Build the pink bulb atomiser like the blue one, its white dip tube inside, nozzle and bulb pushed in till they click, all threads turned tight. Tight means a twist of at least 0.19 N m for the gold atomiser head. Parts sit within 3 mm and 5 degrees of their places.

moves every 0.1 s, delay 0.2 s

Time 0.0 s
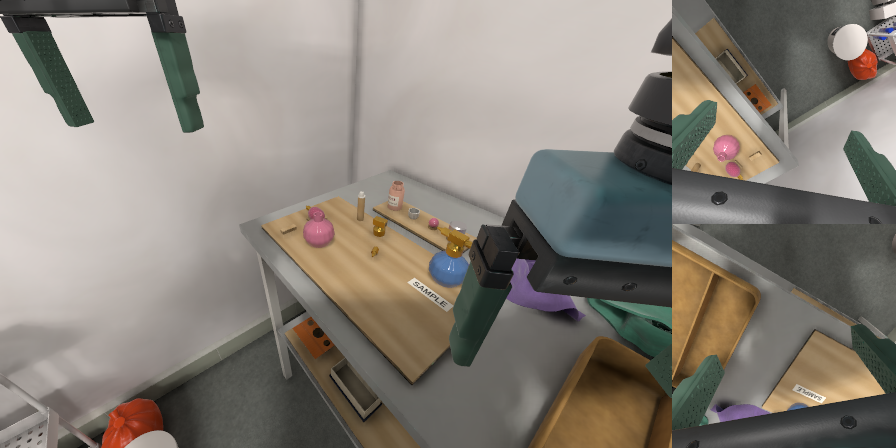C534 R535542272501600500401501516110e608507257 L451515317501600500402501517110e395497280

hold
R500498500e499505505 L500497500
R500492499e496511513 L500491499e500491497
R500484499e493511517 L500484499e500483496
R499478499e491506516 L500477499501500500500e501478496
R499474500e489501514 L500473499e503477497
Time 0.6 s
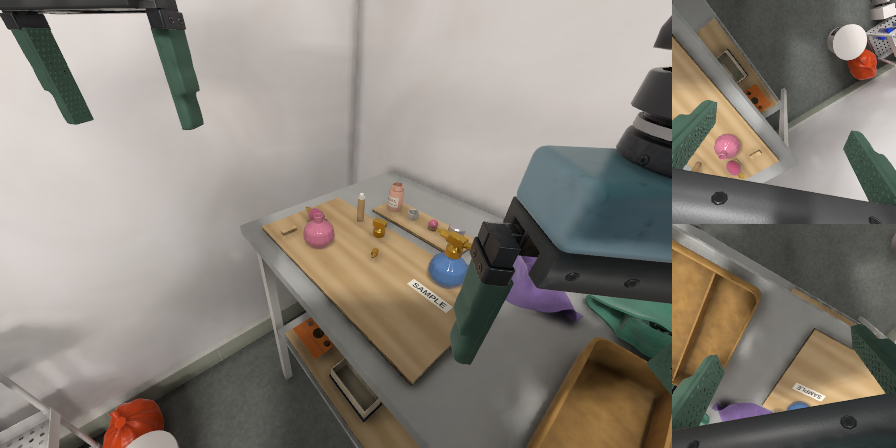C534 R535541272501600500401501516110e607511260 L452514317501600500402501517110e395498280

R500475500e490496510 L500475500e503478497
R500477500e494490505 L500477500e503478497
R500480500e497485500 L500480500e501480497
R500481500e499482498 L500481500e501481498
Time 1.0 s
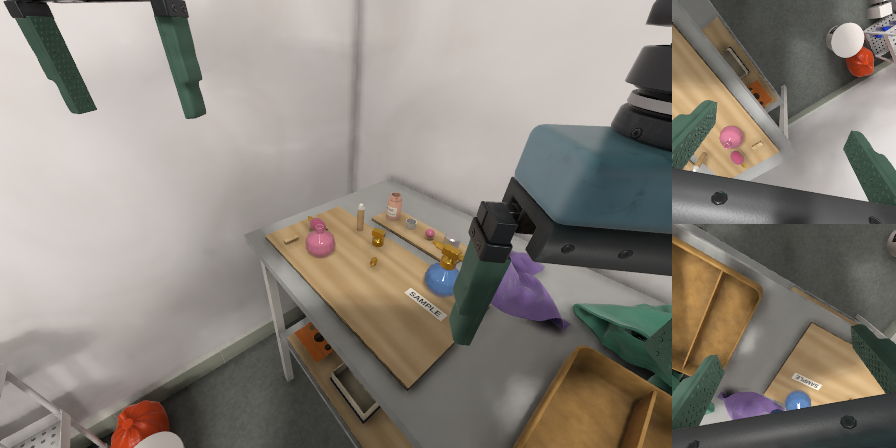C534 R535540275500600500401500516110e603521269 L452513319501600501402500517110e397497281

R500480500e499480497 L500480500e501480498
R500479500e500479496 L500479501e502479498
R500482500e500480496 L500481501e501480498
R501487501e502484496 L500488501e499482499
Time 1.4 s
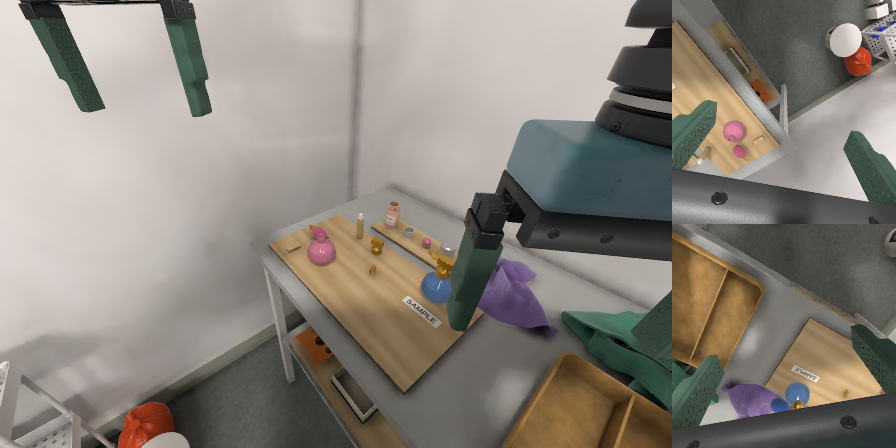C534 R536540278501600500401500516110e603523271 L452513322501600501402501517110e398498282

Re502491497 L500496502499500500500e499489500
R500500501
hold
hold
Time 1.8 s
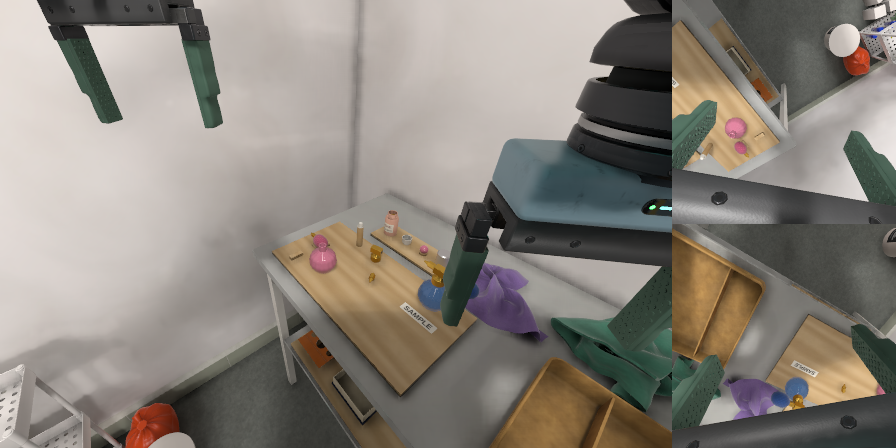C534 R536543281500600500401500516110e604524272 L453517325501600500402501517110e398498284

hold
hold
B501502498
B503506492
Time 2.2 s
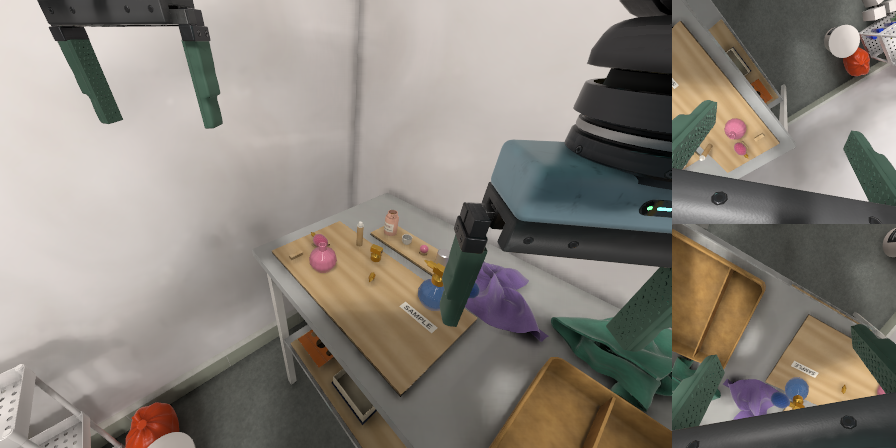C534 R536543281500600500401500516110e604524272 L453516325501600500402501517110e398498284

B507511485
B510516478
B513521472
B516526467
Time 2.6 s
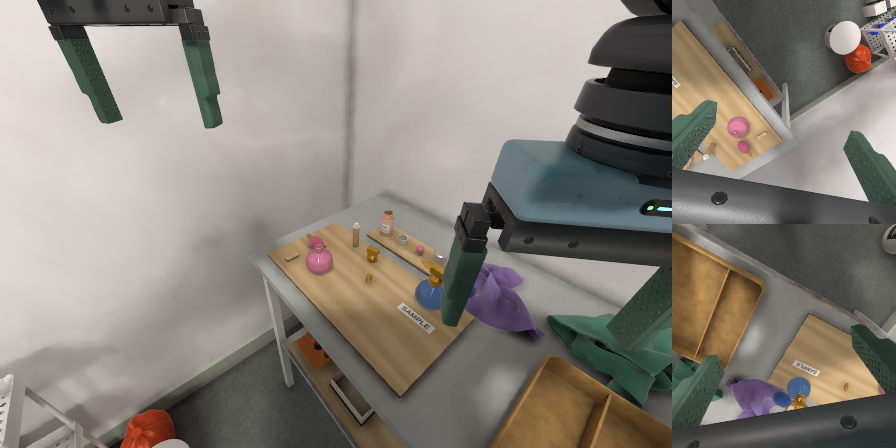C534 R536543281500600501401500516110e604524272 L453516325501600500402500517110e398498285

B518529462
B519532458
B521534455
B522534453
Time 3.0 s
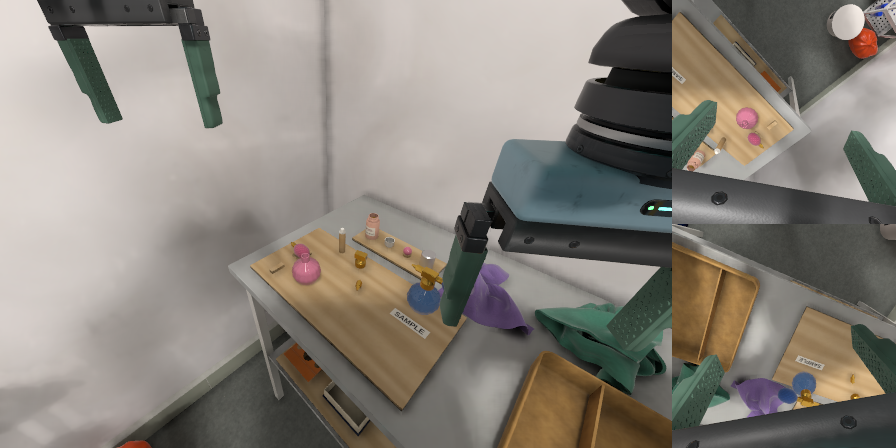C534 R536543281500600500401500516110e604524273 L453516325501600500402501517110e399498282

B523535452
B522535453
L501500500 B521534455
B520531458
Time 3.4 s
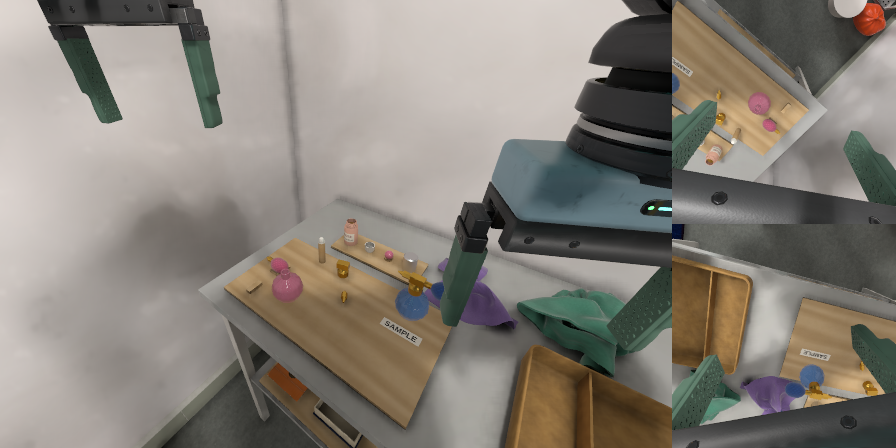C534 R536543280500600500401500516110e604524272 L453516325501600500402501517110e398498284

B519529461
B516526465
B513522470
B510518476
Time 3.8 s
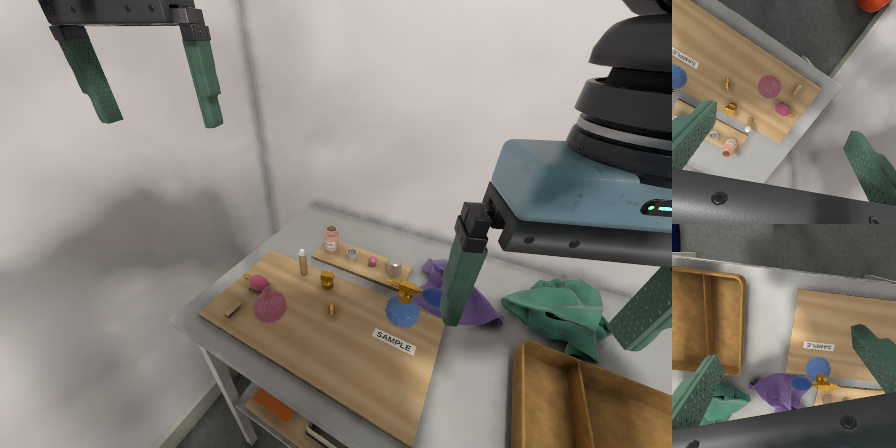C534 R536543280500600500401500516110e604524272 L453516325501600500402501517110e399498284

B508513483
B505507490
hold
hold
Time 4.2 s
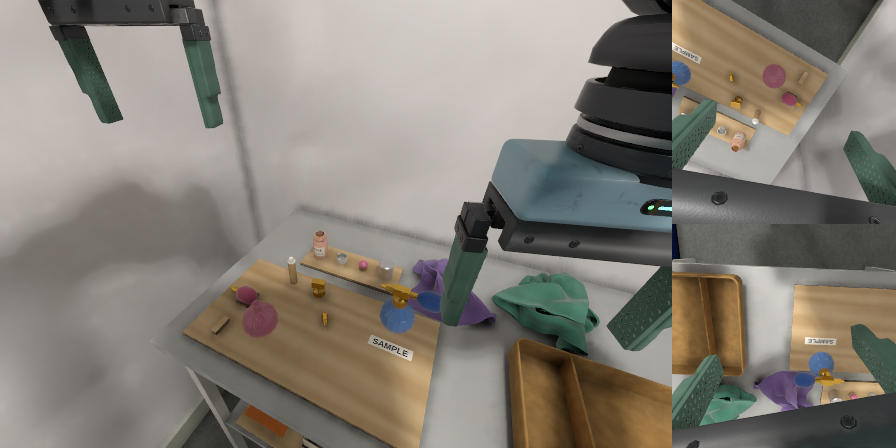C534 R536543280501600500401500516110e604524272 L453516325501600500402501517110e399498284

hold
hold
hold
hold
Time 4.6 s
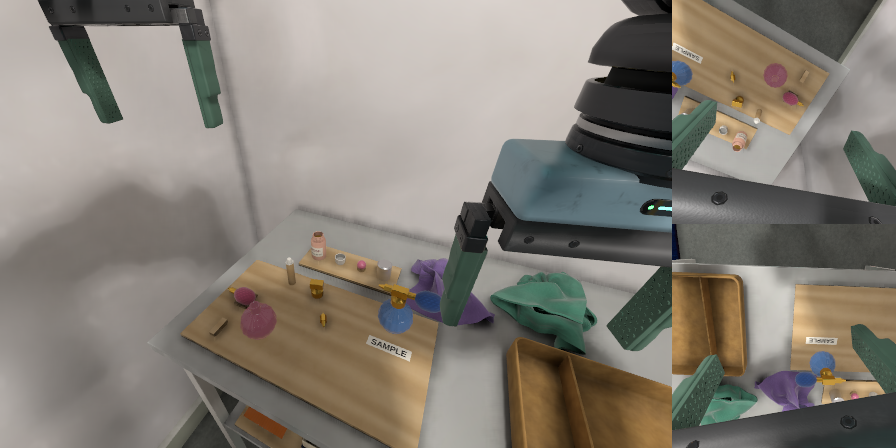C534 R536543281500600500401500516110e604524272 L453516325501600500402501517110e398498285

hold
hold
hold
R495505503498504500486e498497500 L501506504500499500460
R490511507495510501500e496498502 L503514508500497500460
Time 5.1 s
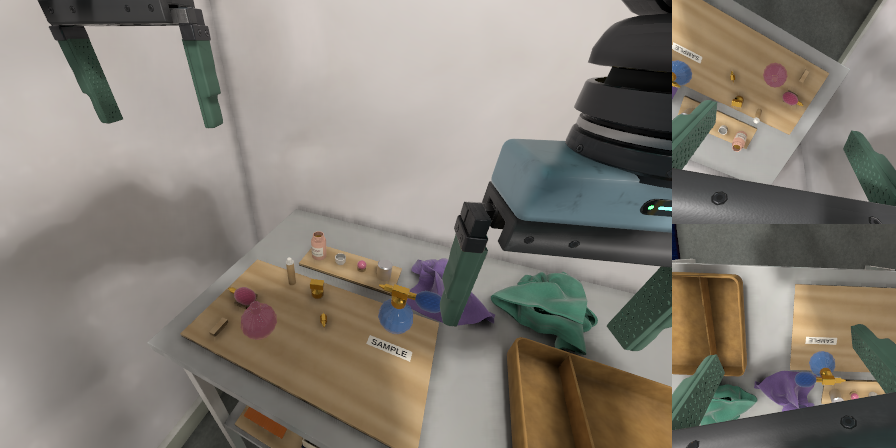C534 R536543281500600500401500516110e604524272 L453516325501600500402501517110e398498284

R482518512491516503500 L505523513500495500460
R475524516488522505500 L507530518500494500460
R468532521486529507500 L509539524500492500460
R462536525485533509500 L511543526500491500460
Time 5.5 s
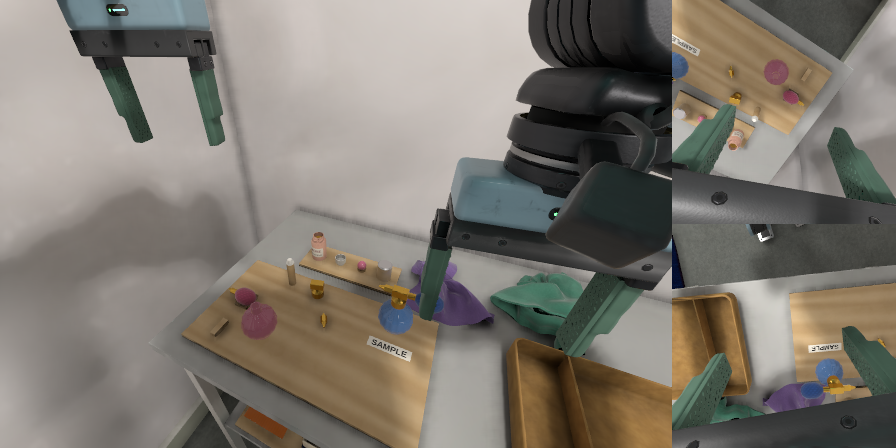C534 R530549284497599490406500534096e602525274 L455524329501600500401501512073e398500286

R459538527485535512500 L511545526500490500473
R458538529486536515500e495532507 L510545526501490500500e509515513
R458538530489536517500 L510545527501490500500e512514513
R458537531492536518500 L511544526500490500500e514516514
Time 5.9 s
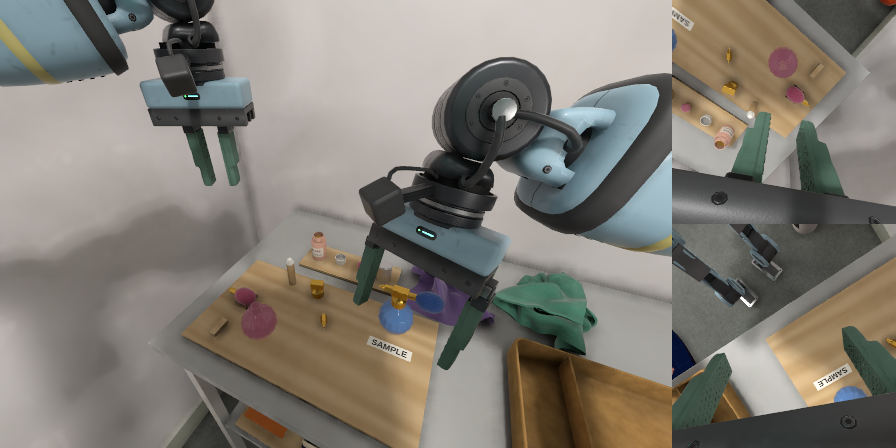C534 R514565295473593475434501575096e596536279 L459543340500600500400500498025e401508293

R457536533494536520500 L511544526500490500500
R458536535496536520500 L511545527501491500500
R459536536500536520500 L510546527501491500500
R461534535503535520500 L510544525500491500500
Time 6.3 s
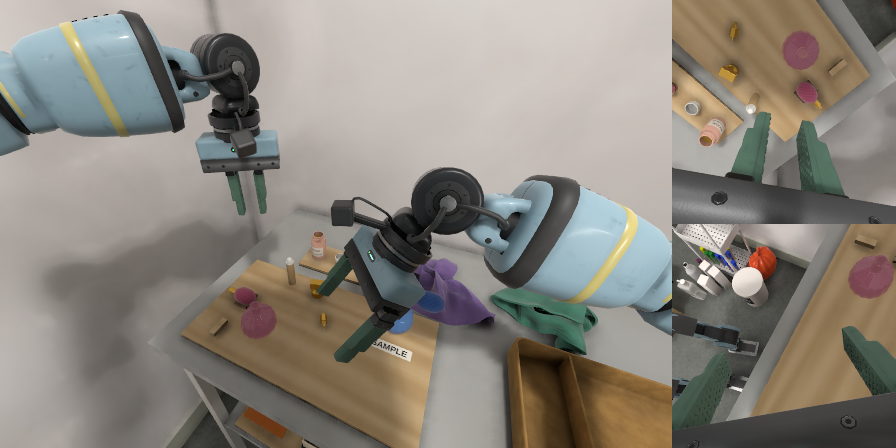C534 R497578307442580485476500597096e596551280 L464560351500600499401500484025e408514299

R467528530504530518500 L509537521500492500500
R474522524505524514500 L507530518501493500500
R478520520505521512500 L506526516501494500500
R480526517505516510500 L506528516501494500500
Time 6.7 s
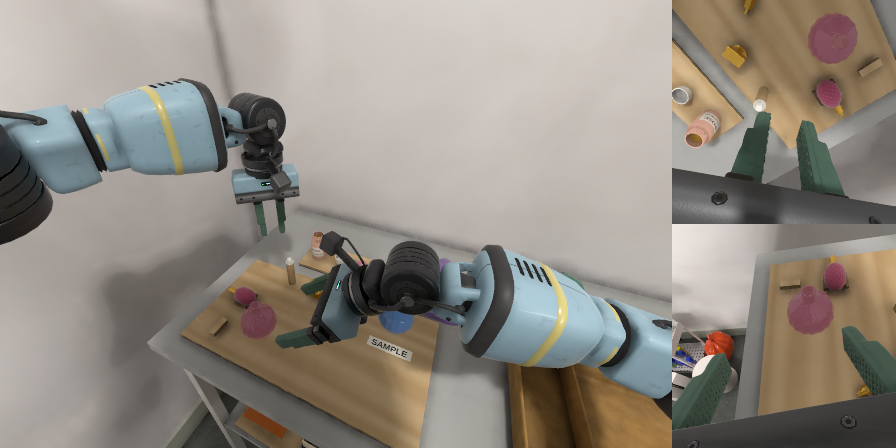C534 R480595324423559524530500595096e593566279 L468580362500600499405500470025e416524305

R482534515504511507500 L507530518501494500500
R487532511502507503500 L506525515500495500500
R493523506e489516495 L505517511500496500500
R497512502e496505498 L502508505
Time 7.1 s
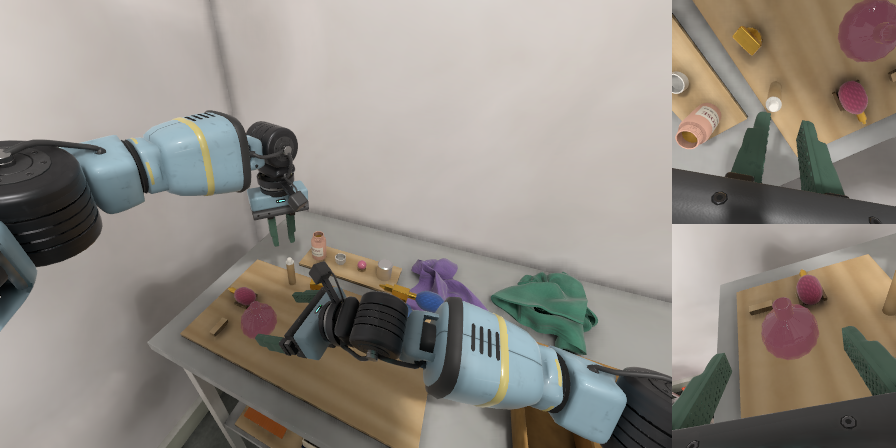C534 R471608331424548543550501587096e585582276 L471592370500600500408500461025e424532308

R499505500501500500500 L501503501
hold
hold
R496501503502500503500 L500505501500500500492
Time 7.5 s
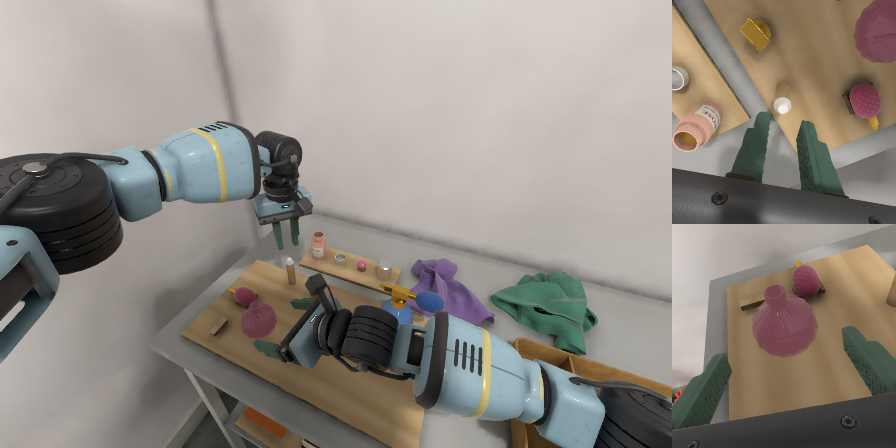C534 R470612332424547545551500586096e582587275 L472596372500600500409500459025e428535309

R492503505503500505500 L500510502
R486507507504500506500 L500515502
R482508511504500507500 L500516501e501505500
R479510512503500505500 L500518500e501506500
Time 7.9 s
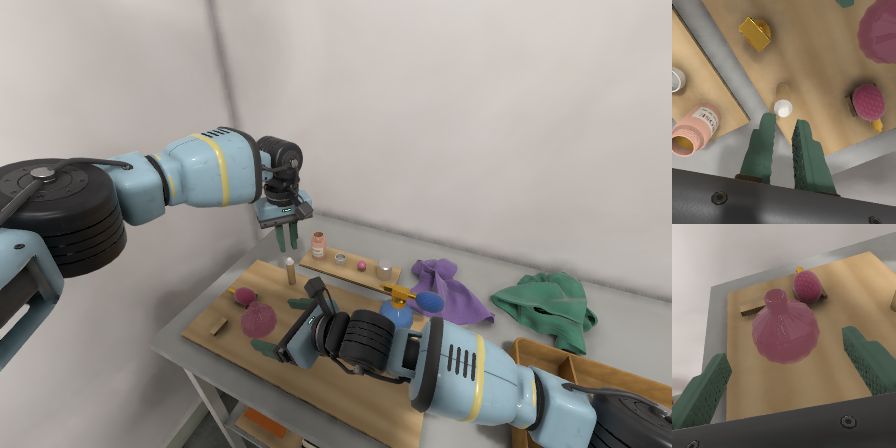C534 R468613334422542546551500586096e580589274 L472599372500600500409500459017e429537309

R480510512 L500516500e502506501
R483509510 L500514500
R488507507 L500511500
R493504504 L500506500
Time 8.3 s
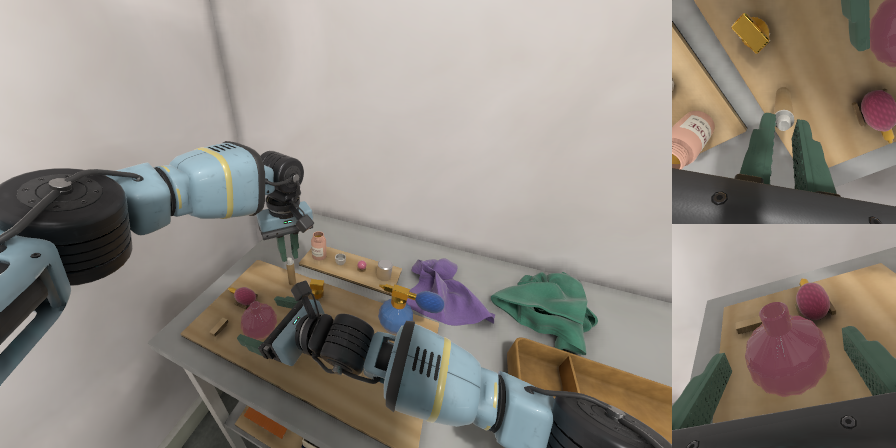C534 R459618339420536548551500586096e571592274 L472606373500600500409500459017e429540310

hold
hold
hold
R501500500500500500466 L500500500500500500484
hold
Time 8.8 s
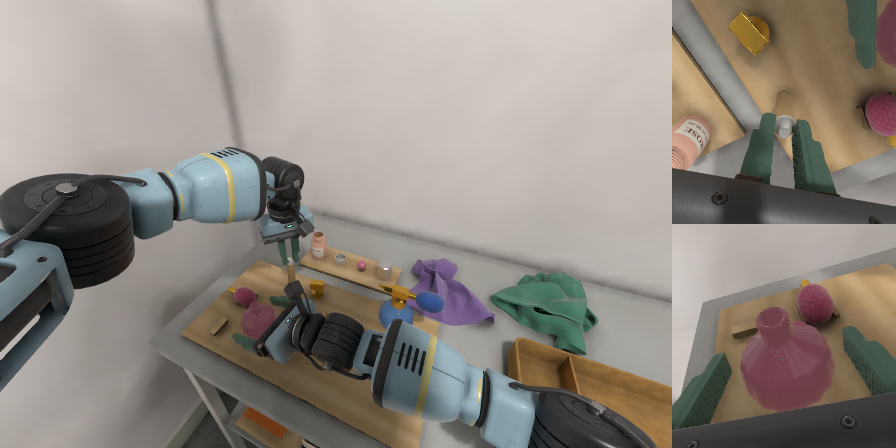C534 R456619340420536548551500586096e567592275 L472608373500600500409500459017e430541310

R500500500
hold
hold
hold
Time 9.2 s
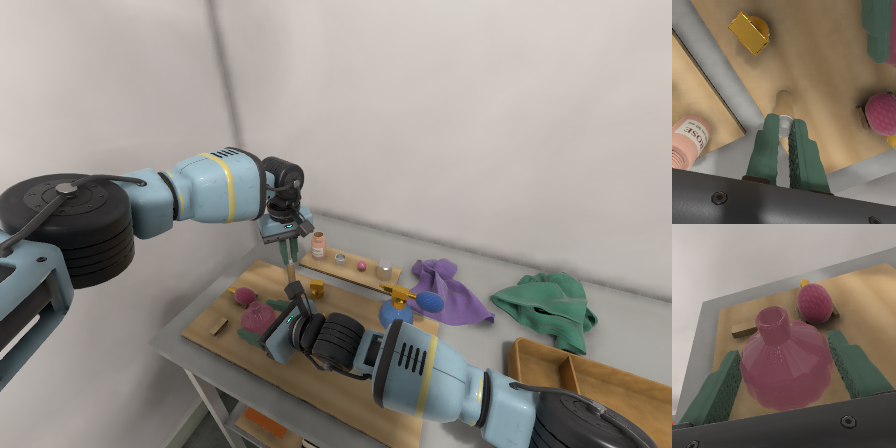C534 R456619340420536548551500586072e567592275 L472608373500600500409500459011e430541310

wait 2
L500491500
L500480500
L500466500
L499457498500499500500
L494459484500492500500
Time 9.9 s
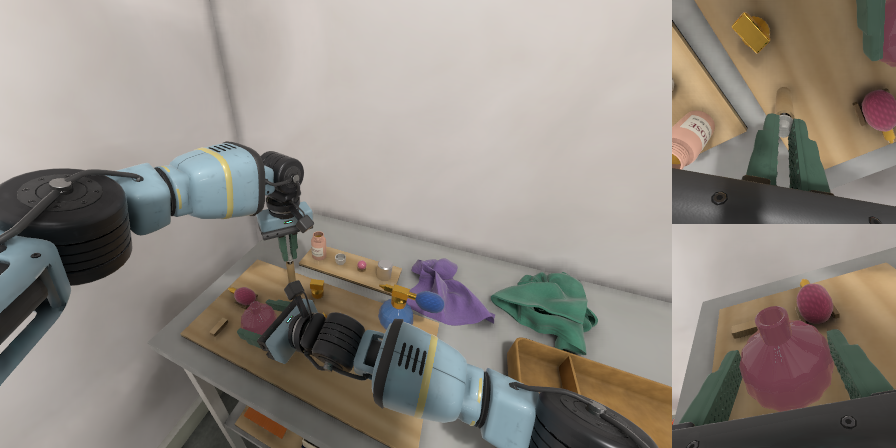C534 R456619340420536548551500586072e567592275 L472604373500600500409500459011e429539310

L487469468500485500500
L482483457500481499500
L481495451499478499500e451483482
L482501452499478500500e459486482
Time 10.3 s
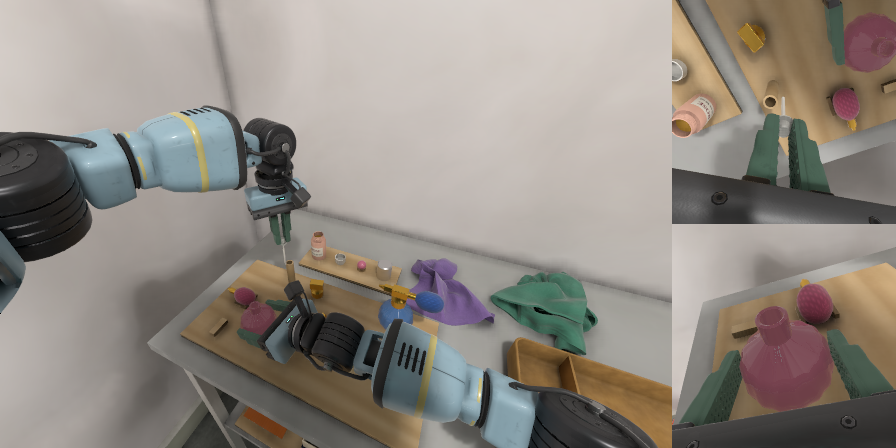C534 R456619340420536548551500586072e566592275 L470589368500600501412500452011e420528307

L484501456499480500500
L487501465499484500500
L490502476499489500500
L495501487499494500500
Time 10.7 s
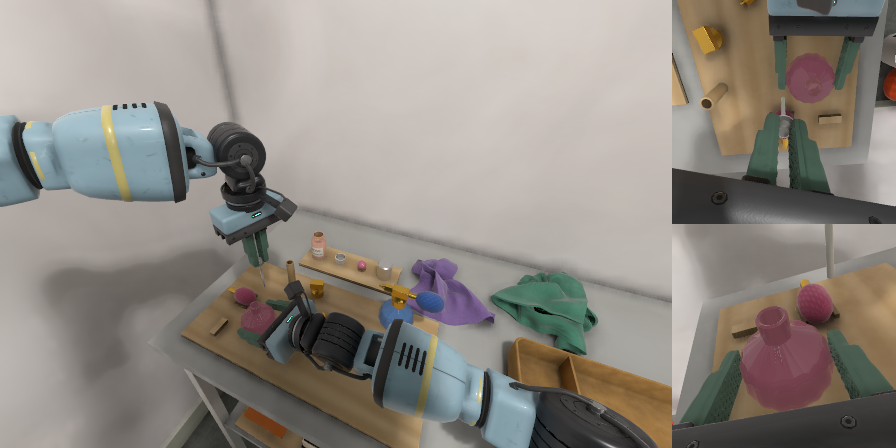C534 R456619340420536548551500586072e567592275 L462586346500600501434501425011e401522299

hold
L500500499500499500500
hold
hold
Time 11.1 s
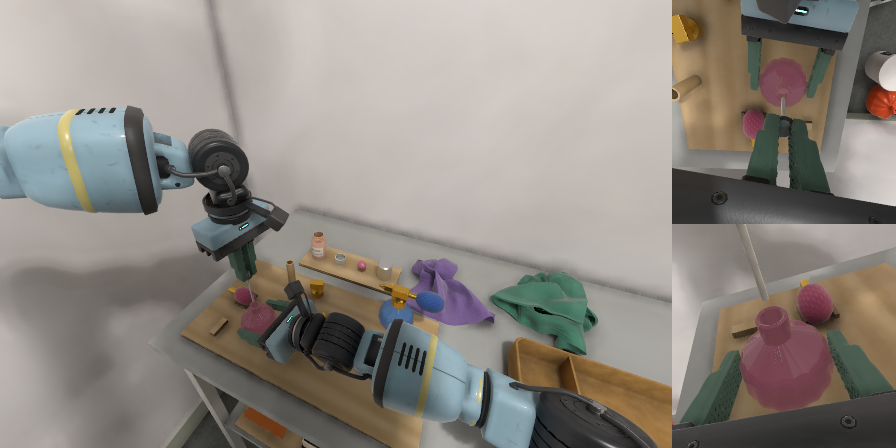C534 R456619340420536548551500586072e567592275 L459586339500600500442500418011e396522296

L501507500499500498500
L501515501497500496500
L500525501
L500531500
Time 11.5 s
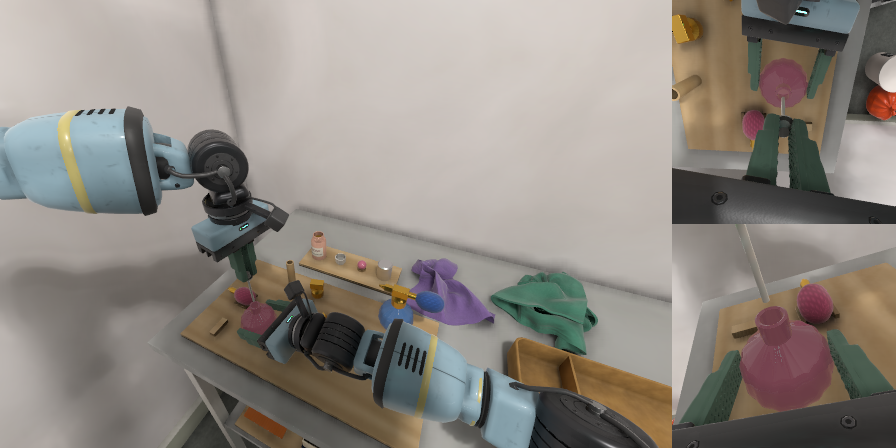C534 R456619340420536548551500586072e567592275 L459588339501600500443500418011e395522296

L501531499e502510504
L500525499
L500519500
L500514500
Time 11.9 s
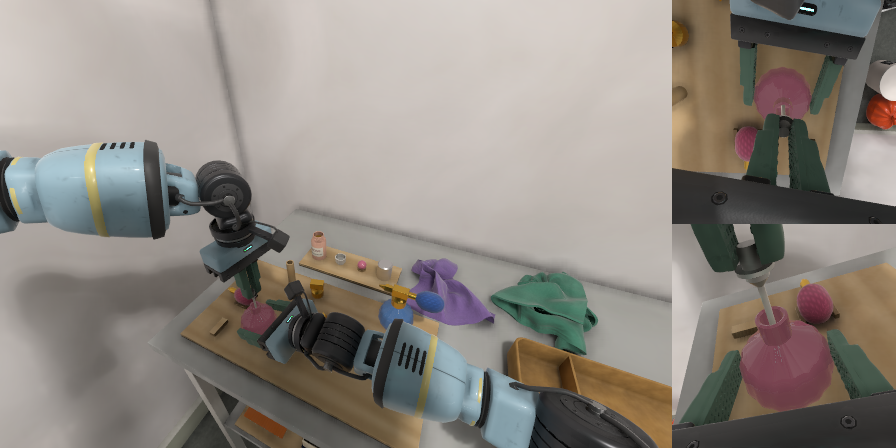C534 R456619340420536548551500586072e567592275 L460600339504600497443500418011e396528298

L500507500
hold
hold
hold
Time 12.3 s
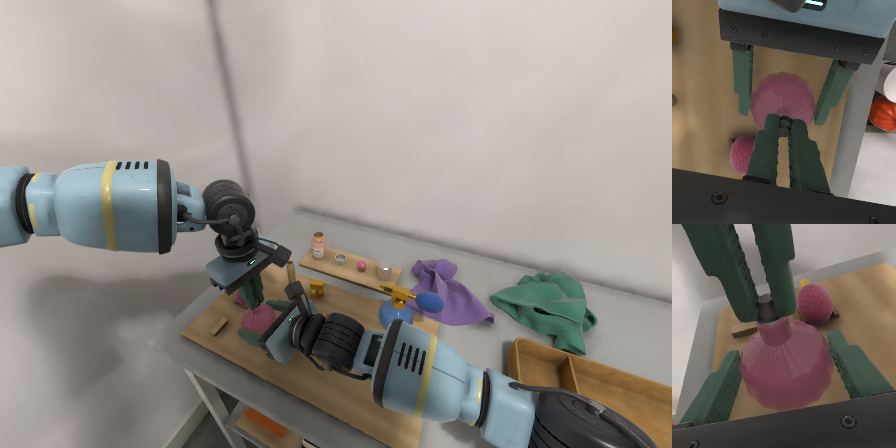C534 R456619340420536548551500586072e567592275 L460606339504600498443500418011e396531299

L500499500500500500521
hold
hold
hold
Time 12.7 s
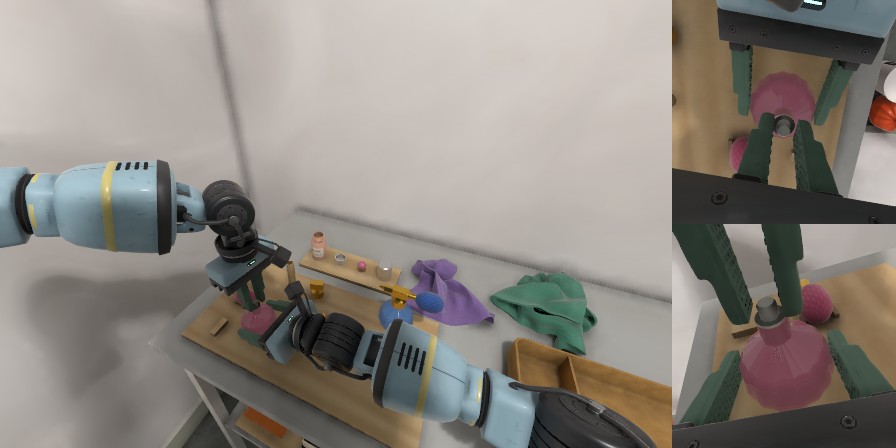C534 R456619340420536548551500586072e567592275 L459606339504600498443500418026e396531299

L500495500
L501486501
L509484508500496500500
L523490519501488501500
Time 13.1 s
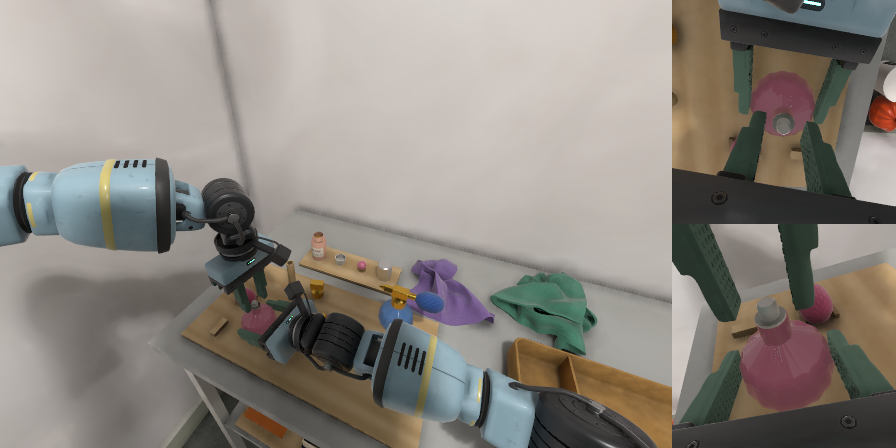C534 R456619340420536548551500586072e567592275 L459605339504600498443500418032e396531299

L536500530501481502500
L544509536501478502500e556505521
L544513537501478502500e559510517
L540513533501479501500e557513513
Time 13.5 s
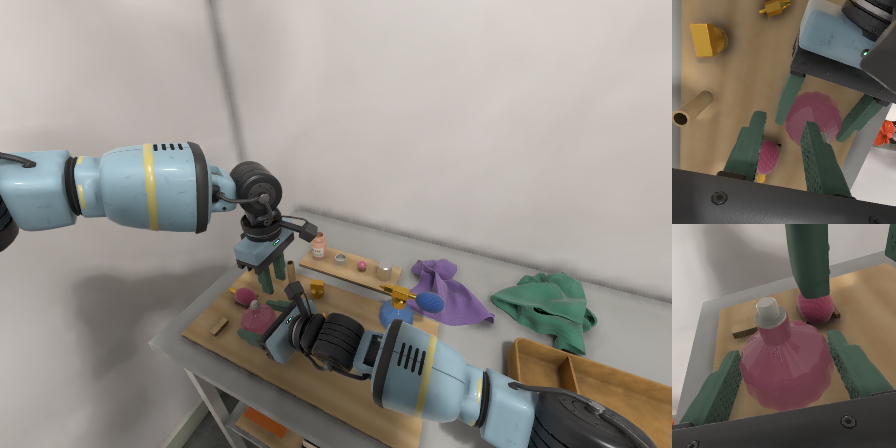C534 R456619340420536548551500586072e567592275 L471602349502600499461500408032e407530304

L532510527502483501500e549514509
L522508519502488501500
L513504511501493500500
hold
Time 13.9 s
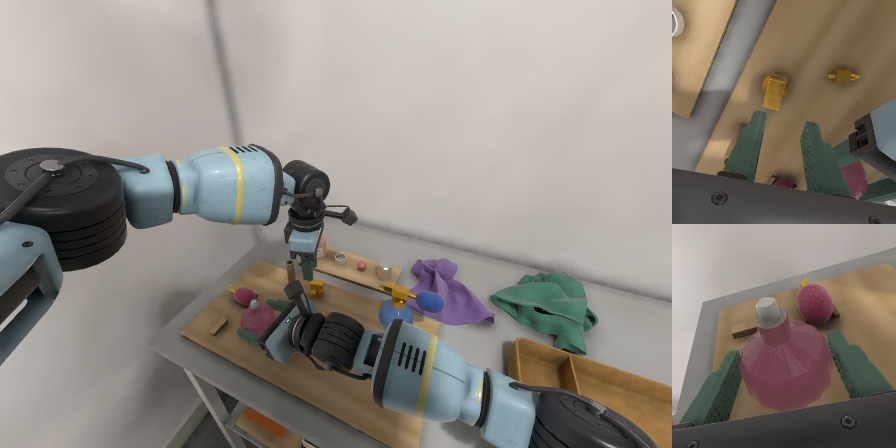C534 R456619340420536548551500586072e567592275 L486606360500600499486500401032e431534309

L500501501
hold
L500500500
L500503500500502500500
L499510500500505500500
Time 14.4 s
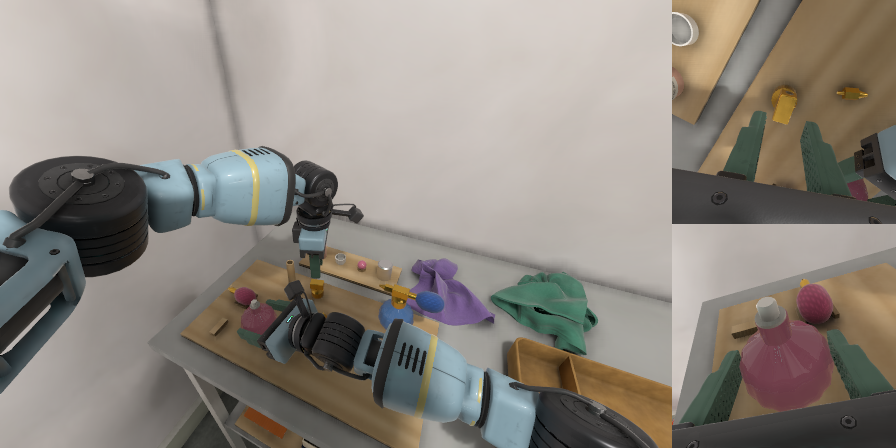C534 R456619340420536548551500586072e567592275 L489607363500600500492500400032e436537310

L499517500500506500500
L499521500500505500500
L500521500500504500500
L500518500
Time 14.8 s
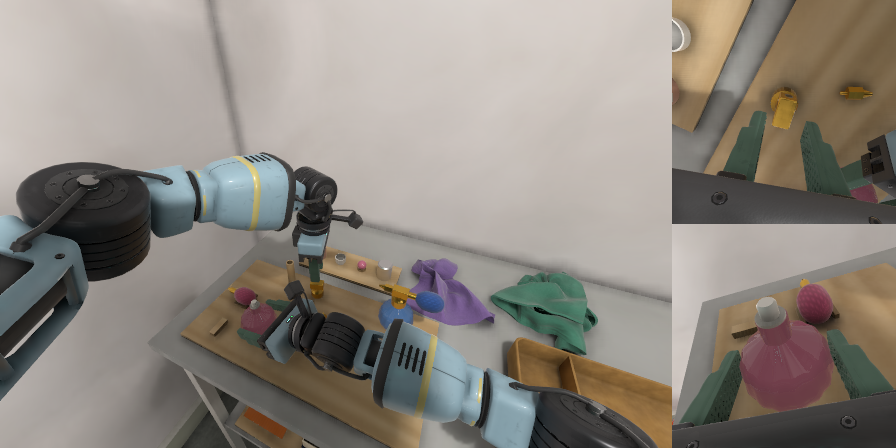C534 R456619340420536548551500586072e567592275 L489611363500600500486500401032e436539310

L500513500
hold
hold
hold
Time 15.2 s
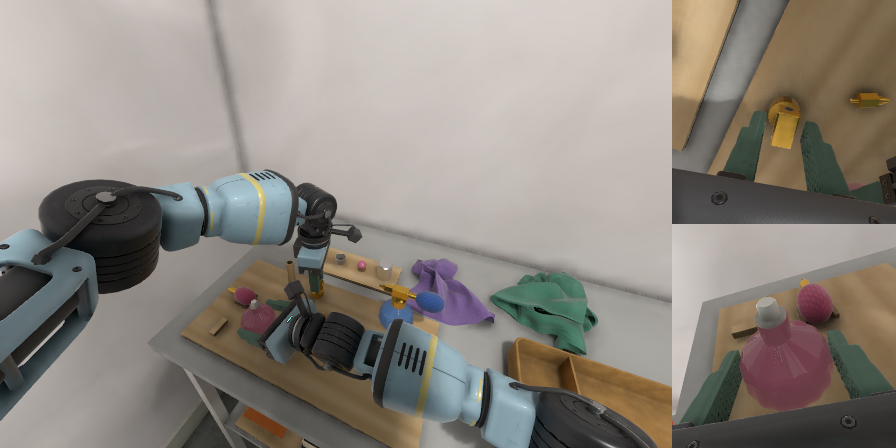C534 R456619340420536548551500586072e567592275 L489619363500600500483500401032e437543310

L500500499500500500478
hold
hold
hold
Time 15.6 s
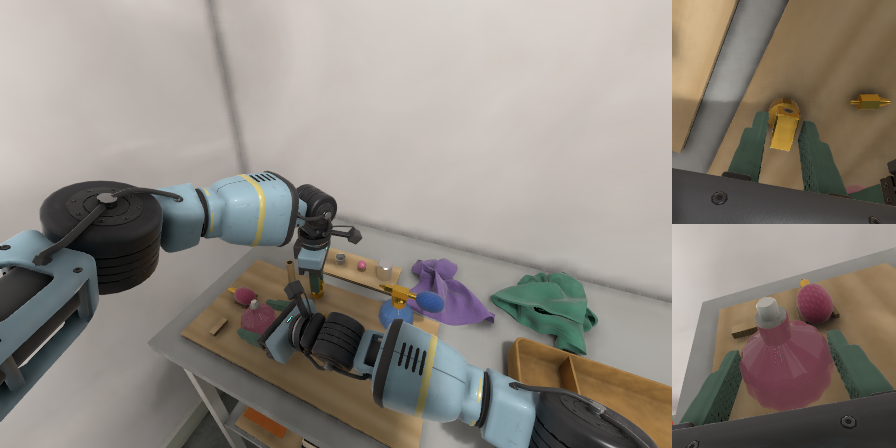C534 R456619340420536548551500586072e567592275 L489619363500600500483500401020e437544310

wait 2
L499490500500499500500
L497480498500496500500
L489472491500486500500
L478470482500474500500
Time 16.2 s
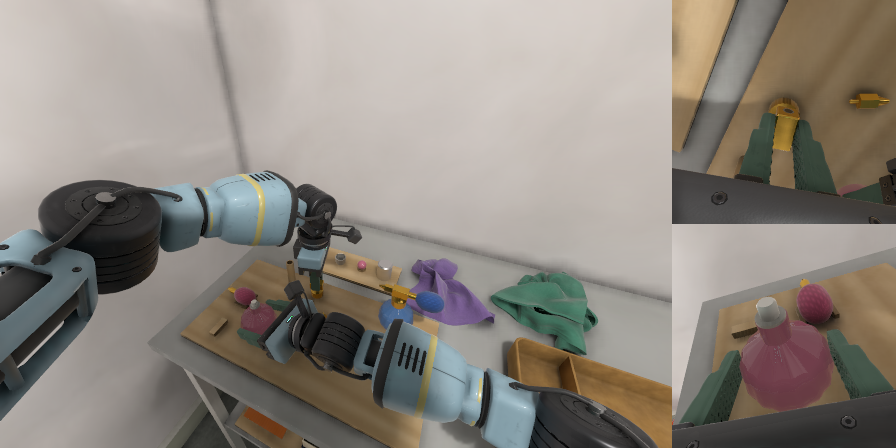C534 R456619340420536548551500586072e567592275 L489618363500600500484500401017e436543310

L468468475500463500500e457463491
L463468469499456500500
L462468467499453500500
L462470468499454500500
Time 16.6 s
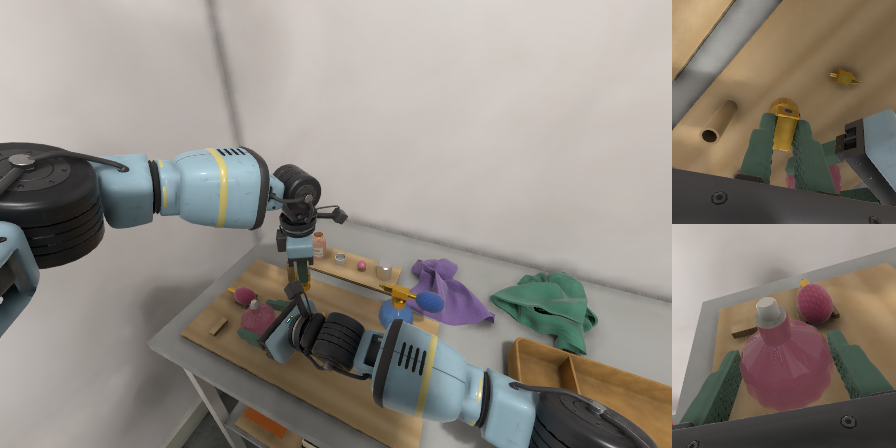C534 R456619340420536548551500586072e567592275 L482607358500600501512501401017e423530308

L466478472499459500500
L473489477499467501500
L483501486500479501500e481503492
L493509494500490500500
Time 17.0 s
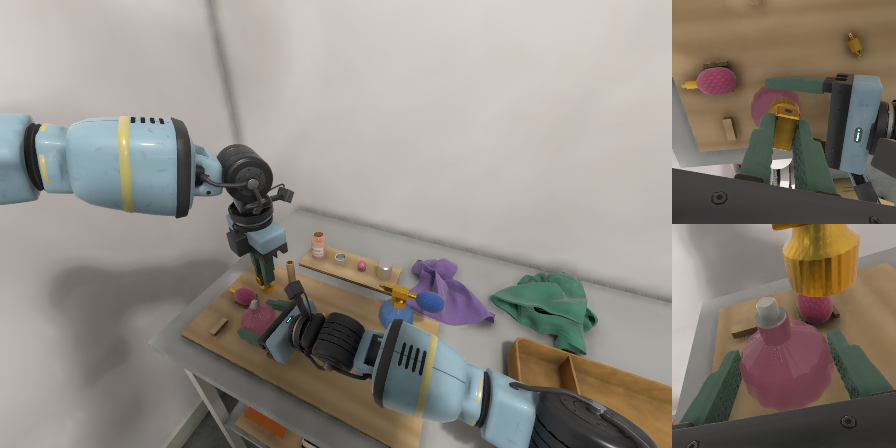C534 R456619340420536548551500586072e567592275 L464593343501600500576500435017e404519299

L498509498
hold
L500500500
hold
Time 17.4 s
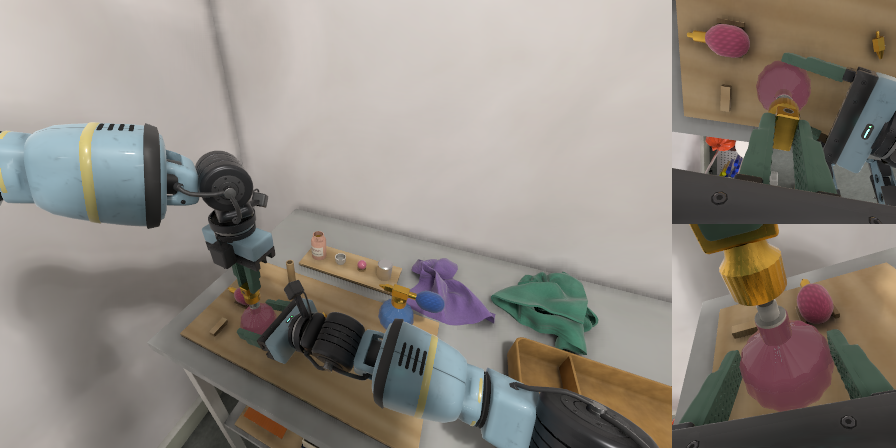C534 R456619340420536548551500586072e567592275 L459594339500600500588500452017e398520297

hold
L500503500
L500506500
L500508500
L500507500
hold
